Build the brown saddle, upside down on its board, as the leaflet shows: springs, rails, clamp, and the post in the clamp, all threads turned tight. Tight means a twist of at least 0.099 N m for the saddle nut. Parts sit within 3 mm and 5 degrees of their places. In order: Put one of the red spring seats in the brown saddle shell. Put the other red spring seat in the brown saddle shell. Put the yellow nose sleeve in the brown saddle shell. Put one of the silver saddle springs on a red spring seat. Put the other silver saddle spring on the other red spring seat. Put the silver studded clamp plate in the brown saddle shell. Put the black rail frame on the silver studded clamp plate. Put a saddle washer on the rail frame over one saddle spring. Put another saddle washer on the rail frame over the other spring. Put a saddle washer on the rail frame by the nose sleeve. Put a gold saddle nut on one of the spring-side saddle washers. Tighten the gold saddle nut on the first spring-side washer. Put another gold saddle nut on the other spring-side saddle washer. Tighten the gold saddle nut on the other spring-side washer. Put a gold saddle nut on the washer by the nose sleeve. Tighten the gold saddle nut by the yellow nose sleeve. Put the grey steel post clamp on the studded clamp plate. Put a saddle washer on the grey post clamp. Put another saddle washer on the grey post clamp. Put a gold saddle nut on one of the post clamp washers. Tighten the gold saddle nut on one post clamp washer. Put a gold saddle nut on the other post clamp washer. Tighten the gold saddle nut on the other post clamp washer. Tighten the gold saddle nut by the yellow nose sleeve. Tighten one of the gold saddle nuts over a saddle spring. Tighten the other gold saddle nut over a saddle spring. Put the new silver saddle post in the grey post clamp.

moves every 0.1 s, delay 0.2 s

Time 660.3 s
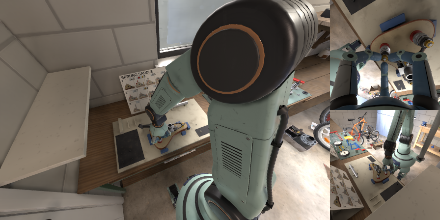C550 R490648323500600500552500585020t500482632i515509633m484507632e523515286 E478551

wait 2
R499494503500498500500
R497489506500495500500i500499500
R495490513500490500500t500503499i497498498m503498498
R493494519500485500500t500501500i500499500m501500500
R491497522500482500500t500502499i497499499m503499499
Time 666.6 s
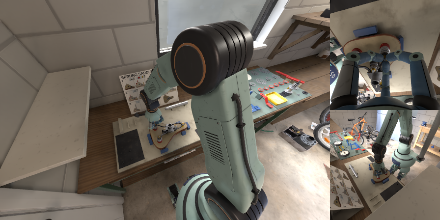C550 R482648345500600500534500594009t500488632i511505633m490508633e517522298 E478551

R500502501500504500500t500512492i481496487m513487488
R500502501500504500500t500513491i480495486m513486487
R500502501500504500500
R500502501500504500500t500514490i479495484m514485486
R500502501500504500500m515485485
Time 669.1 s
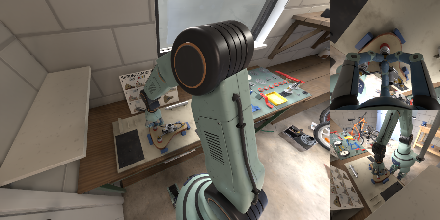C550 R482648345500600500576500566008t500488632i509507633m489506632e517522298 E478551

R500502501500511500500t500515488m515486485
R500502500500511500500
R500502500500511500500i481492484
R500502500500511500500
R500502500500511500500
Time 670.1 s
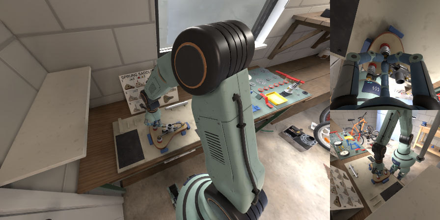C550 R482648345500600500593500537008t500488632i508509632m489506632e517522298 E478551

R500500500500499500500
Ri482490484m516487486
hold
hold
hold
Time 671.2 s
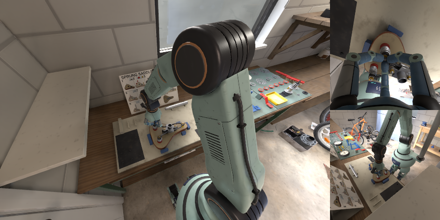C550 R482648345500600500595500531008t500488632i508509633m490506633e517522298 E478551

R500501500500501500500t500500501i499500500m501500500
Rt500498500i502501500m498501500
Rt500495500i504502500m496502500
Rt500492500i507503500m493504500
R500500500t500494500i507502500m495503500
Rt500497500i505500500
Ri502499500
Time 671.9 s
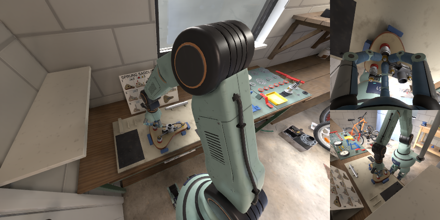C550 R482648345500600500595500530018t500482633i513511633m485508633e517522298 E478551

hold
hold
R500494500
R500487500
R500485500
R500487500
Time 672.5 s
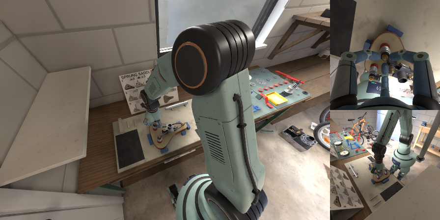C550 R482648345500600500595500530022t500481633i516510633m484509633e517522297 E478551

R500492500
hold
hold
hold
Rt500498502i502501502m498501502
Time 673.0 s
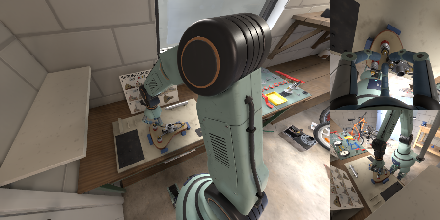C550 R482642345500600500595500530022t500481633i516510633m484509633e519520295 E478551

Rt500485511i514507511m486508511
Rt500462517i534519517m467519517
Rt500447512i547527512m453527512
Rt500458504i541524503m459524503
Rt500473497
hold
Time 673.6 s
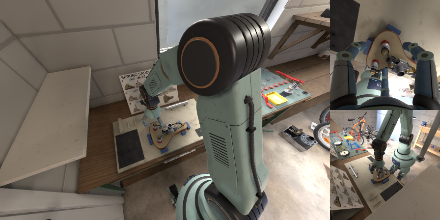C550 R482642345500600500595500530110t500436650i554531650m446531650e519520295 E478551

hold
hold
R500496501t500512500i491494500m509495500
R501493502500501500500t500513500
R503494505500504500500t500511499i491495499m509495499
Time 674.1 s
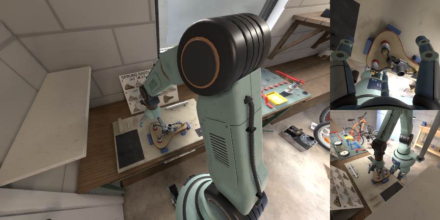C550 R482642345500600500595500530142t500418647i570541647m430541647e519520295 E478551

R506497508500506500500t500506499i492496499m508495499
R509500513500508500500t500505499i491495499m509495499
R512502516500511500500t500505500i490494500m510494500
R514503519500513500500t500506500i490494500m510494500
R517503523500515500500t500507500i489494500m511494500
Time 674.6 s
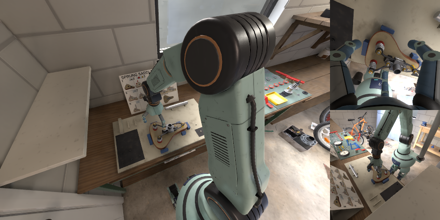C550 R485640349500600500598500520111t500435646i554531646m446531646e521519295 E478551

R519504525500517500500t500508500i490494500m510494500
R520505526500518499500t500508500i490494500m510494500
R520504527501518499500t500508500i490494500m510494500
R520504527501518500500t500508500i490494500m510494500
R520504527500518500500t500509500i496498500m504498500
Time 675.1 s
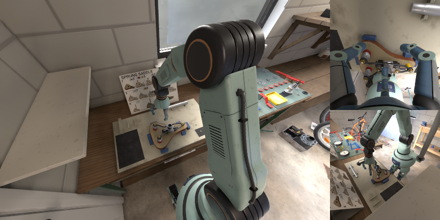C550 R494642361500600499600500492084t500445646i541524647m459524647e523523302 E478551

R519505526500518500500t500512500i496498500m504498500
R519505526501518499500t500511500
R520504527501518499500t500504499i491494498m509495498
R520504527500518500500t500503500i499499500m501499500
R520505527500518500500t500506499i493496498m508496498
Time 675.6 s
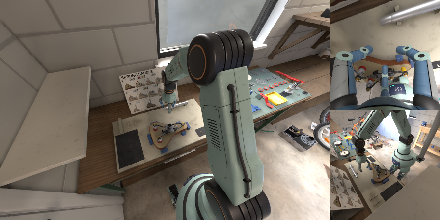C550 R505644375500600500591500459060t500460646i532519647m468519647e526528311 E478551

R520505527501518500500t500514497i487493495m513492495
R520504526501518499500t500501501i503502501m497502501
R519504525500518499500
R517504522500516500500t500493502i510506503
R514505519501513500500
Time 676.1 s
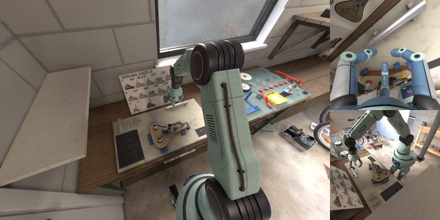C550 R517646392500600500569500428041t500469646i524514645m476514645e530536320 E478551

R511507515501510500500
R508511511500507500500
R505514507500505500500
R502513504
R501510501
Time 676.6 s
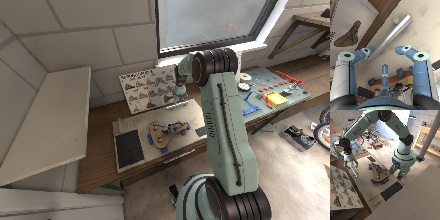C550 R523651400500600499553500415056t500464647i531518647m469518647e533543327 E478551

hold
hold
hold
R501501499500505500500
R502503498500509500500
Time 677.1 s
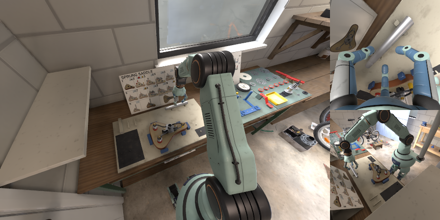C550 R524654401500600500552500415056t500464647i531518647m469518647e533545328 E478551

R502506498500508500500
R501511499500506499500
R500519499
R500524500500501500500
R500521500
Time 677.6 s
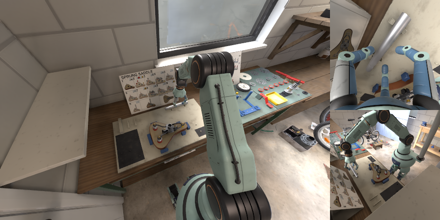C550 R524657400500600500542500409056t500464647i531518647m469518647e533546329 E478551

R500515500
R500507500
hold
hold
Rt500512500i490494500m511494500
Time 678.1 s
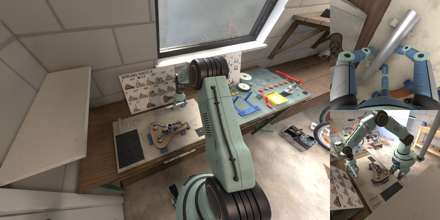C550 R524666400500600500541500409056t500464647i531518647m469518647e533551332 E478551

hold
Rt500512500i489494500m511493500
Rt500508500i492495500m507496500
Rt500509496i489493494m511493494
Rt500518491i479486487m521487487
Rt500525486i473482480m527483480
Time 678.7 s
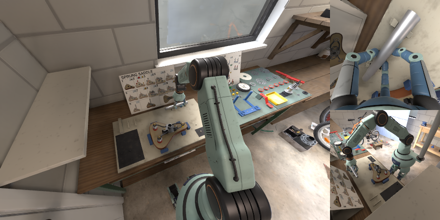C550 R524666400500600500541500409033t500475648i521514647m480512647e533551332 E478551

Rt500525486i481484486m520484485
Rt500529484i489484492m512483490
Rt500529485i493484494m509483492
Rt500527486i493483494m509482492
hold
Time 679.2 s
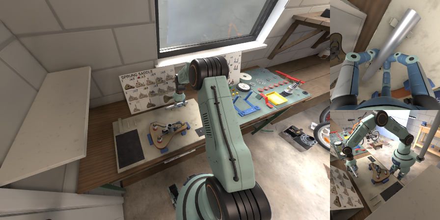C550 R524666400500600500541500409015t500476646i506510640m494509640e533551332 E478551

Rt500528485i494482492m509481490
R499496499500499501500
R499489498501497502500t500529484i495482492m508480490
R499484494501491505500i496482493m507480490
R498484487501483510500
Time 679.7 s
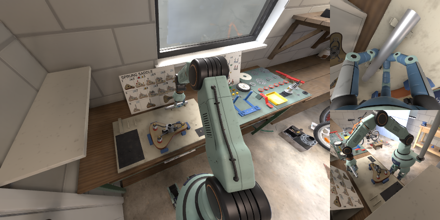C550 R524665400500600500541500409015t500476647i506510641m493509642e533551332 E478551

R497483482503477514500i497482494m506480491
R497481479505473516500i498482494m505480491
R496480478507471517500t500530483i499482494m504480492
R496480478509471518500
R496480478512471518500t500531483i500481495m503479493
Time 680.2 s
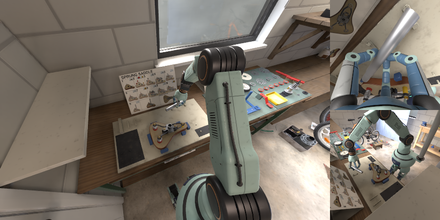C550 R522657392480598502568515428015t500475647i507509641m493508642e538540325 E478551

R496481478513472518500
R496481477514473518500i501481496m502479493
R496481477517474518500
R495481477519475517500
R495481477520476517500
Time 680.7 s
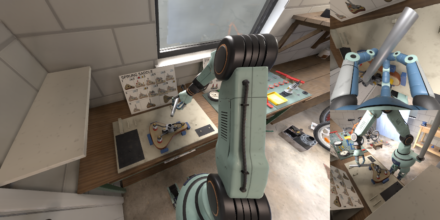C550 R519646380449586504583551479015t500474647i508508642m493508642e545531317 E478551

R495482478521478517500
R495482478522479517500t500532482
R495481477524480517500
R495482477526482517500
R494482478527484517500
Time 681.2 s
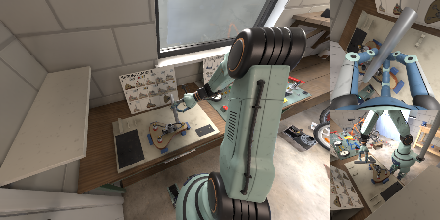C550 R515635368423564506561570536015t500474647i508508642m493508642e551527313 E478551

R494482478528485517500
R494482477529487517500
R494482477530489517500t500532481i501481495m501480493
R494483478530491516500
R494483478530493516500
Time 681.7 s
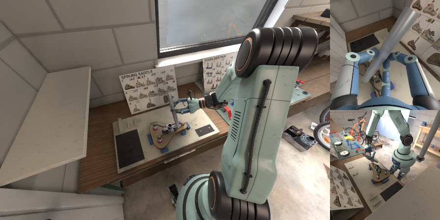C550 R511624356406534507525551583015t500474647i508508642m493508642e555527312 E478551

R495484480528495515500
R496486483524497513500
R496493488517499509500
R497503493510500505500
R499507497504499503500
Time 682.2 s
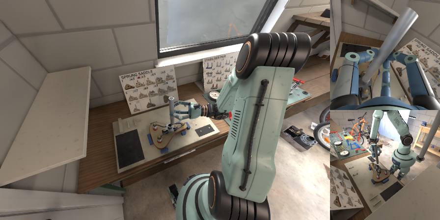C550 R508615345400504506507505600015t500474647i508508642m493508642e558531316 E478551

hold
R500501499
hold
hold
R500501501
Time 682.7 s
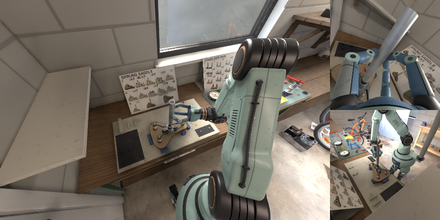C550 R508616343400498506506496600015t500474647i508508642m493508642e558534319 E478551

R500503501
R499505501500500501500
R499505501499500501500
R499505501
R500505500
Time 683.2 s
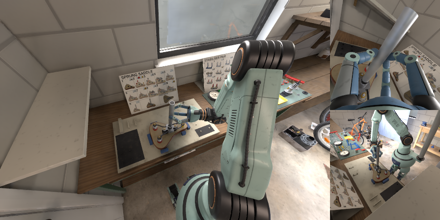C550 R507618343400497506506497600015t500474647i508508642m493508642e558535320 E478551

R500505500500500501500
R500504500
R500503500
R500502500
R500503500
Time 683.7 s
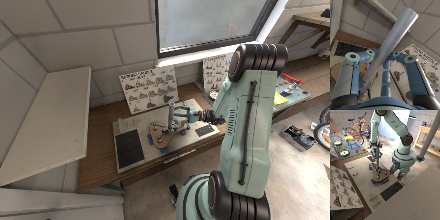C550 R507620343400496506506497600015t500474647i508508642m493508642e559538323 E478551

R500504500
R500504500
R500505500
R500505500
R500505500
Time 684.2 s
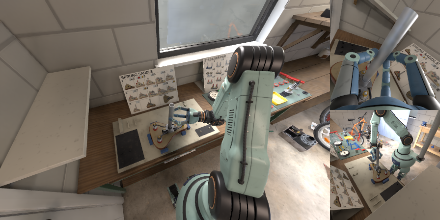C550 R507622343400496506506497600015t500474647i508508642m493508642e559540324 E478551

R500505500
R500505500
R500505500
R500505500
R500504500
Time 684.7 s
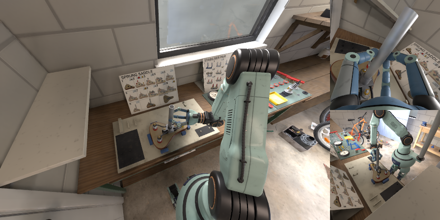C550 R507625343400496506506497600015t500474647i508508642m493508642e560542326 E478551

R500503500
R500502500
R500500500
hold
R500500500
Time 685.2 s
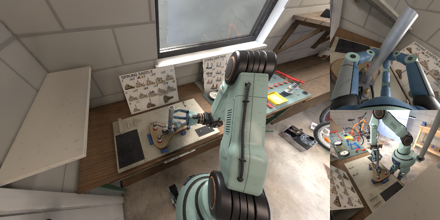C550 R507626344400496506506497600015t500474647i508508642m494508642e560544327 E478551

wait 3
Rt500524489i498490497m503489496
Rt500507497i500496499m500496499
Rt500499500i501500500m499500500
Rt500496500i503501500m497501500
Rt500496500i507503501m493503501
Rt500487499i521509503m478510503
Rt500489499i521509503m478509503
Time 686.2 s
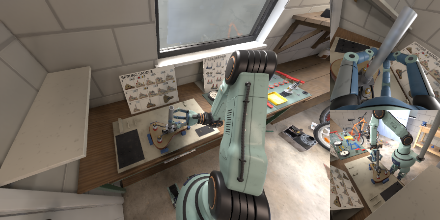C550 R507626343400496506506497600019t500471647i508509642m493509642e560544327 E478551

Rt500496500i515506503m484506503
Rt500503500
Ri503501501m497501501
hold
Ri501500500m499500500
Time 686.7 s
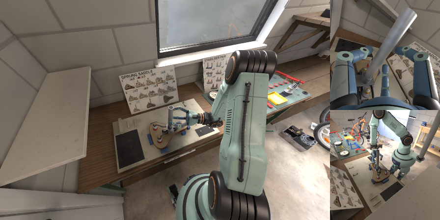C550 R507626343400496506506497600055t500462647i530518646m471518646e560544327 E478551

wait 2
R508500499
R518500499
R525498499
R529494498
R531486498
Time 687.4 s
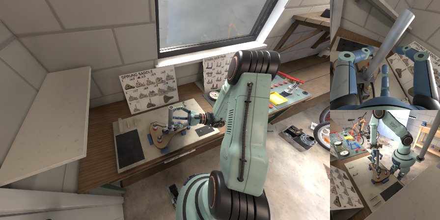C550 R511626343400497506506497600055t500464647i531518646m469518646e563544327 E478551

R531479499
R523481499
R516487499
R508493500
hold
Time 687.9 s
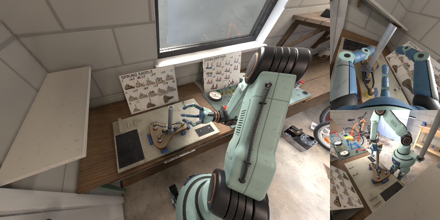C550 R525620342400497506506497600055t500464647i531518646m469518646e571539320 E478551

hold
hold
hold
hold
hold
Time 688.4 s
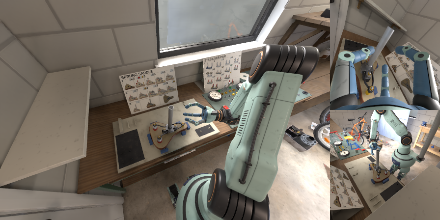C550 R528617342400497506506497600055t500464647i531518646m469518646e572538318 E478551

hold
hold
hold
hold
hold
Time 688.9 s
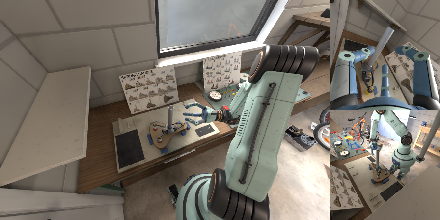C550 R528617342400497506506497600055t500464647i531518646m469518646e572538319 E478551

done
